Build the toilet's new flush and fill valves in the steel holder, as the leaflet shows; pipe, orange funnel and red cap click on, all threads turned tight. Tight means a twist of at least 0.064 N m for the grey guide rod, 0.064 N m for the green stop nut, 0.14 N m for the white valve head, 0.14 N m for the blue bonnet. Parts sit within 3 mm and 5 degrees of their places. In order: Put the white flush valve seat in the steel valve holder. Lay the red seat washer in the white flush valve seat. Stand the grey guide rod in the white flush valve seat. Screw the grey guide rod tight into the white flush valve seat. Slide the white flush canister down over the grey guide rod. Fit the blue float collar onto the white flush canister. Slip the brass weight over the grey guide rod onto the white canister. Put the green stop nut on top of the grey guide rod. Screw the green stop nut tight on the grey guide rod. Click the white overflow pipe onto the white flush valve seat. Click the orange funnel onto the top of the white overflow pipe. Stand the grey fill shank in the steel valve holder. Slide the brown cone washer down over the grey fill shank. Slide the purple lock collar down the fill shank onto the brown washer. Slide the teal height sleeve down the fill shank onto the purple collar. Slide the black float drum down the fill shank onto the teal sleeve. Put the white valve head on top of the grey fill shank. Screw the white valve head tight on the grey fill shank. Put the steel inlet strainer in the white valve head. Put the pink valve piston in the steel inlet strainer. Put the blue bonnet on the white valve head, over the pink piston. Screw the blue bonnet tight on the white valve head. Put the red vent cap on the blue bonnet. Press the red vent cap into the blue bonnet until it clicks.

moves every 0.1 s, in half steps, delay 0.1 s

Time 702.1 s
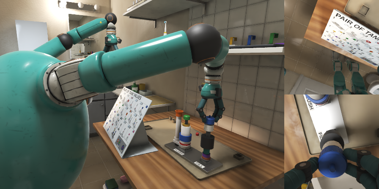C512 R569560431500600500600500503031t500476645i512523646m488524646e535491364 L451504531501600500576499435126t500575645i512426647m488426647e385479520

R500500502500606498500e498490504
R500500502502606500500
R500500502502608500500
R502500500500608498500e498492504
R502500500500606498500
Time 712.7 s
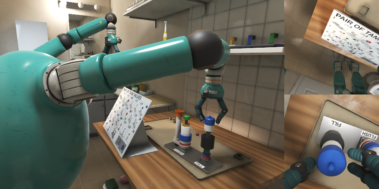C512 R570561431500600500404500528045t500469646i512530647m488530647e536496363 L451504531501600500576499435126t500575645i512426647m488426647e385479520

R500500502500386500500
R498498502500394502500
R500500500500434500500
R502500500500476500500
hold
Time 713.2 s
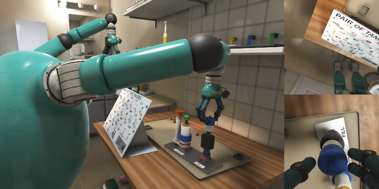C512 R570560431500600500410500457045t500469646i512530647m488530647e536496363 L451504531501600500576499435126t500575645i512426647m488426647e385479520

hold
R500500500500504500500t500505500i500496500m500496500
R500500500500510500500t500506500i500495500m500495500
R500500500500520498500t500506500i500495500m500495500
R500500500500534498500t500506500i500495500m500495500e498492500
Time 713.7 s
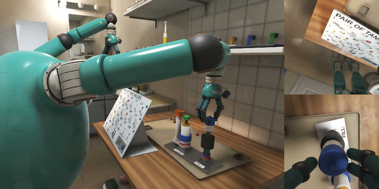C512 R570560431500600500408500462037t500473646i512527647m488527647e536496363 L451504531501600500576499435126t500575645i512426647m488426647e385479520

R500500498500560500500t500503500i500499500m500495500
R500500498500584500500m500499500
R500502498500594500500t500506498i500495499m500497499
R500500500500596500500t500511496i500491498m500493498e498492500
R498500498500598500500
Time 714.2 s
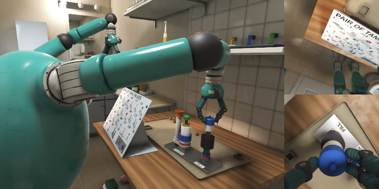C512 R570561431500600500404500529033t500476646i512526647m488525647e536495364 L451504531501600500576499435126t500575645i512426647m488426647e386479520

R498500500500596498500
R500500500500596498500
R500500500500596498500e498494502
R498500500500596500500
R498500500502596500500
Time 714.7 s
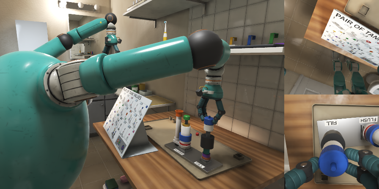C512 R569561431500600500473500596032t500476645i512526647m488524647e536494364 L451503531501600500576499435126t500575645i512426647m488426647e385479520

R498500500500596498500e496488500
R498500500500594498500
R498500500500578500500
R500500500500558500500
R500500500500550500500
